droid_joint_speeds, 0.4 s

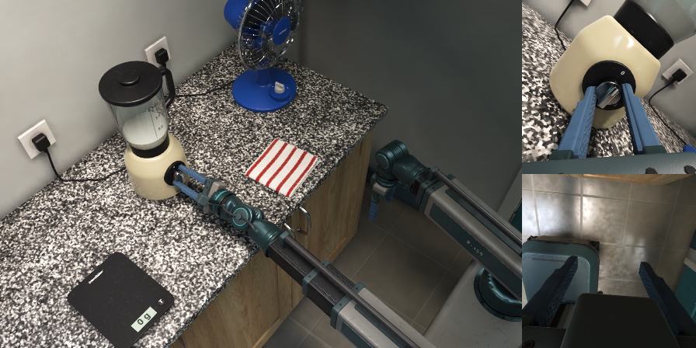R joints 16 2 6 0 -90 -16, 444 -281 767, 0 0 -100, 0 -100 0, 80. L joints -7 70 99 -53 -8 -82, 853 99 984, 100 -1 -9, 6 -71 70, 33. Torso joints 516. Camera 97 585 2052, 43 -45 -78, -77 -64 -5

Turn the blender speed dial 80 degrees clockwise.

[0.00, 0.000, 0.000, 0.00, 0.00, 0.00, 0.00, 0.00, 0.001, -0.001, 0.00, 0.01, -1.08, 0.77, 0.000]
